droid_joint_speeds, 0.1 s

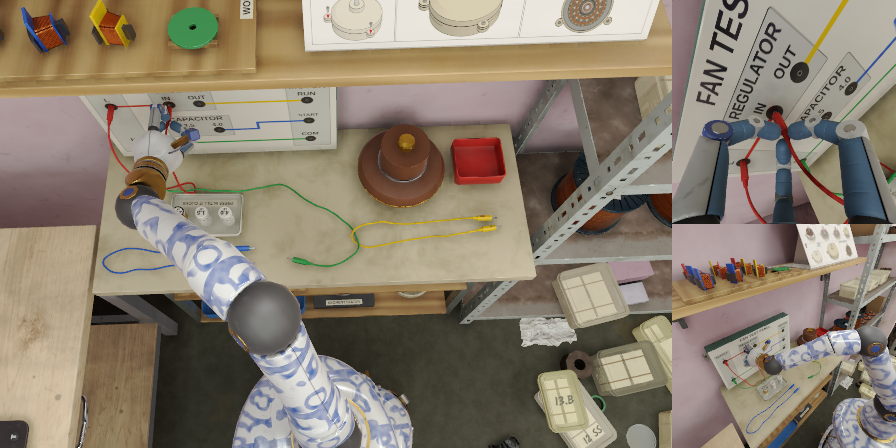R joints -17 23 23 94 89 -43 102, 675 240 205, 91 -9 -40, -40 2 -91, 10, tips 0 -12 132, 12 7 132, -12 6 132. Torso joints 478. Base. Camera 55 -16 1129, 36 -4 -93, -13 -99 -1

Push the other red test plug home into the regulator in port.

[0.00, 0.00, 0.00, 0.00, 0.00, 0.00, 0.00, 0.97, 0.000, 0.011, -0.020, -0.021, -0.014, -0.035, 0.027, -0.015, -0.035, 0.000, 0.000, 0.000, 0.00]
